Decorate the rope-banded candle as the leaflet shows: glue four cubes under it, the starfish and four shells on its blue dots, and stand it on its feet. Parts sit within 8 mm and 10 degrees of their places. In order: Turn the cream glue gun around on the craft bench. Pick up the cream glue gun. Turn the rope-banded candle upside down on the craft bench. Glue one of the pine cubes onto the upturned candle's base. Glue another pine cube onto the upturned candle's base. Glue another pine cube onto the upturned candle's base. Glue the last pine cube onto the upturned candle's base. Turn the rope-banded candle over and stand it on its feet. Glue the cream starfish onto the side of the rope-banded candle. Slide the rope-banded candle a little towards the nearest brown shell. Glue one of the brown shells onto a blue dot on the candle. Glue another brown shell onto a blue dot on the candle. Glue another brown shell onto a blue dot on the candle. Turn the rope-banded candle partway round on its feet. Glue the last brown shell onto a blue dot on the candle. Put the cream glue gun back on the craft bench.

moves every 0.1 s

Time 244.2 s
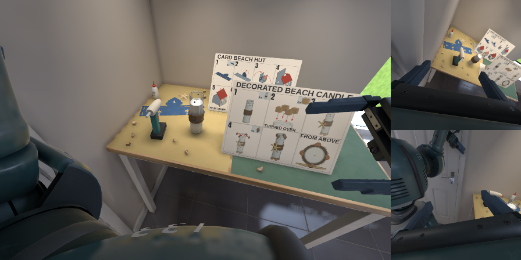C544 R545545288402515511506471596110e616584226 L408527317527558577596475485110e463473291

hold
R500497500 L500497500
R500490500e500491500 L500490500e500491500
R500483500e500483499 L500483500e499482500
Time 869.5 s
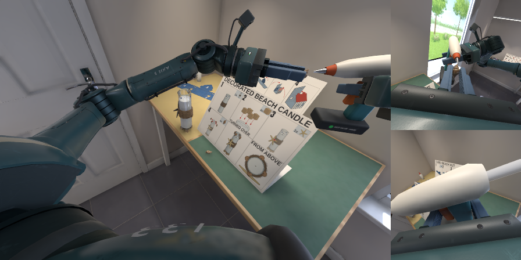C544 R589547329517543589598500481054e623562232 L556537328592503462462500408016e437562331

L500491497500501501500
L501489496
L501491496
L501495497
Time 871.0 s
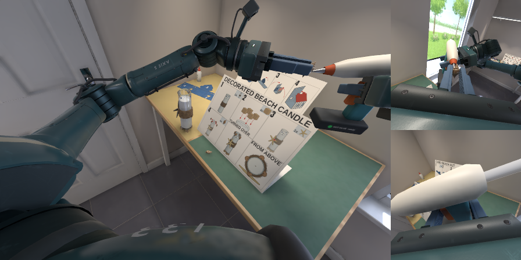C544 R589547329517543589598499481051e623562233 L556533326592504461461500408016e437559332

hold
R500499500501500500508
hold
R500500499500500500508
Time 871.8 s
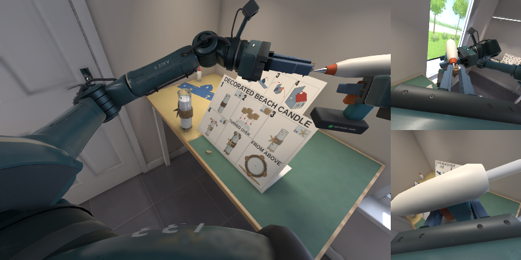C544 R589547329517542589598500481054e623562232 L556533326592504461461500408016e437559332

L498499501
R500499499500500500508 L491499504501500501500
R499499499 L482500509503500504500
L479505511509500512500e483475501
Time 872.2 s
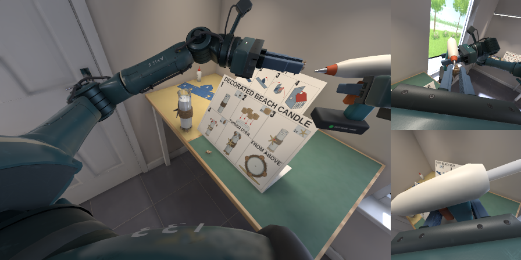C544 R589547329517542589598500481054e623562232 L552534329592509461461501408016e435558332

L480511513514500519500
L483517516516499524500
L485523518516499527500
L487528522516499528500
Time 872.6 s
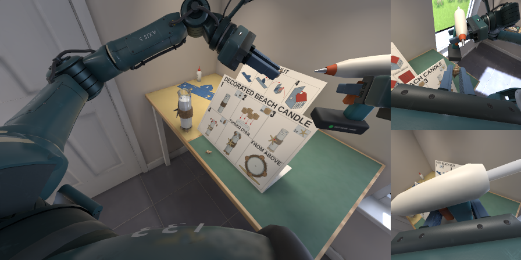C544 R589547329517542589598500481054e624562232 L545542336582548469460508409016e432543333

L489532524515499528500
L491535527513499528500
L491537528513500528500
L489538530512500529500
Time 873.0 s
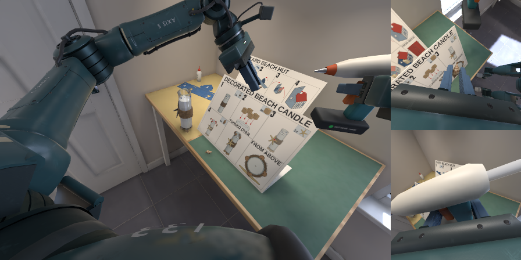C544 R589547329517542589598500481054e623562232 L541557347555582482457509410016e440533334

L487537531511500530500
L485536532511501530500
L482534531510502529500
L478531531510502529500
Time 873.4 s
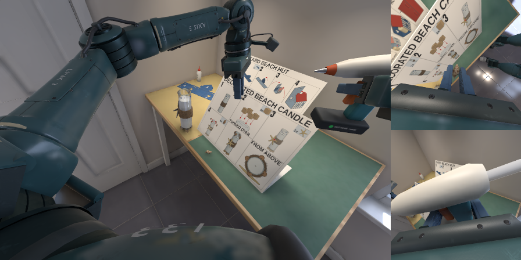C544 R589547329517542589598500481054e623562232 L534572361515599495453503412016e456529334

L474528530510503529500
L471525528511503529500
L469523528511504529500
L468520526512504529500
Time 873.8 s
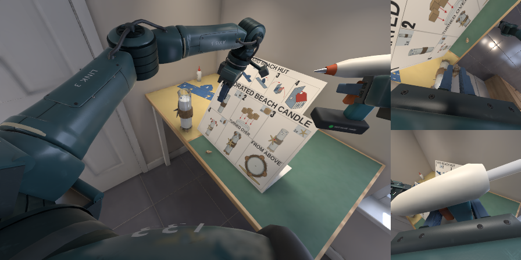C544 R589547329517542589598500481054e623562232 L521582374473596511449495414016e469528331

L468518525512504529500
L469516524513504528500
L470514524514504528500
L472512523515503527500
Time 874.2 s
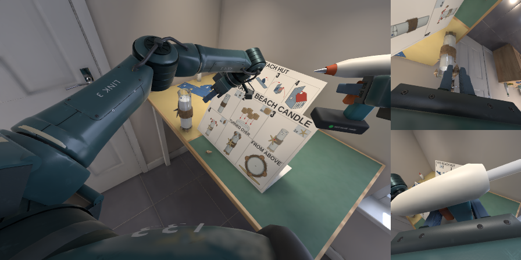C544 R589547329517542589598500481054e623562232 L508588384438573530448490415016e478533329

L476510523516502526500
L480508521515502525500
L485506519513502521500
L488506517509501513500
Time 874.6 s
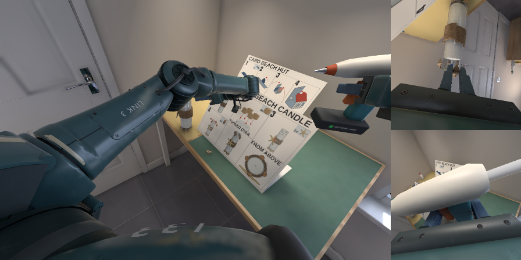C544 R589547329517542589598500481054e623562232 L501592393420542543449491414016e487543325

L490508516504501505500
L491508512
L492506507
L494504504500500500500
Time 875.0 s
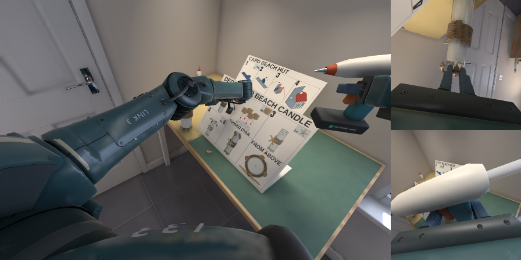C544 R589547329517542589598500481054e623562232 L497594397419539544449491415016e489549324

L496503502
L498502501
L498501501
L498500501
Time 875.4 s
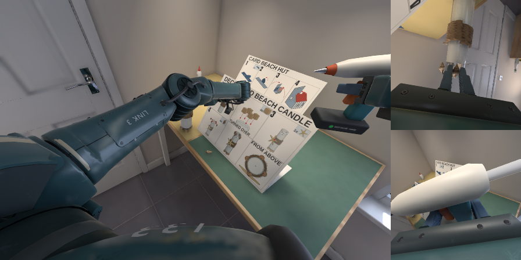C544 R589547329517542589598500481054e623562232 L496595398419539544449491415016e489550324

hold
L499500500
L499500500
hold
hold
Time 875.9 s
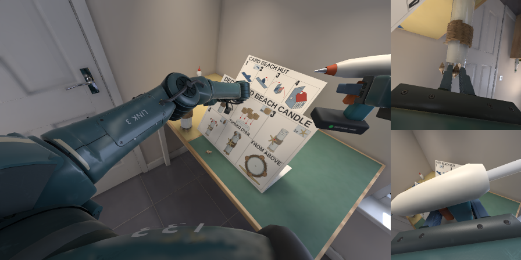C544 R589547329517542589598500481054e623562232 L496595398419539544449491415016e488549325

L499500500
hold
hold
L499500501
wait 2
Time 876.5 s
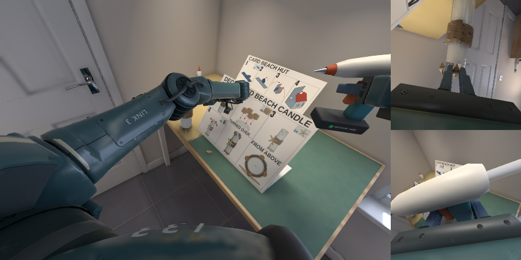C544 R589547329517542589598500481054e623562232 L495595398419539544449491415016e488550325

hold
hold
L499500500
hold
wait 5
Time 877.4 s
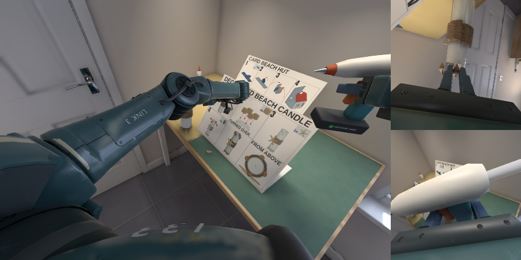C544 R589547329517542589598500481054e623562232 L495595398419539544449491415016e488549325

L499500501
hold
hold
hold
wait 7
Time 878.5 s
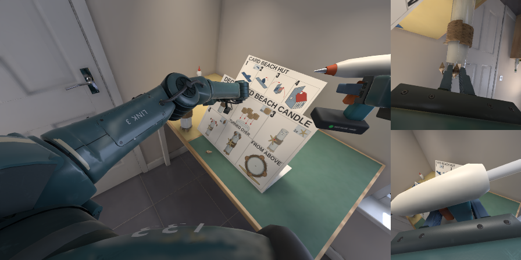C544 R589547329517542589598500481054e623562232 L495595398419539544449491415016e488550325

hold
hold
hold
hold
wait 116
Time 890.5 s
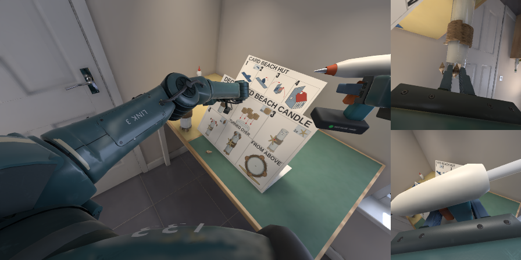C544 R589547329517542589598500481054e623562232 L495595398419539544449491415016e488550325

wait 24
L501500499
L502500498
L503500498
L503499498
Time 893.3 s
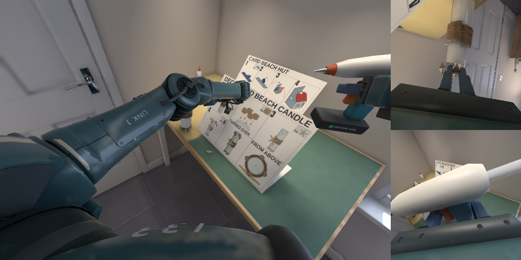C544 R589547329517542589598500481054e623562232 L496595398419539544449491415016e488550324

L503500498
L503500498
hold
hold
hold
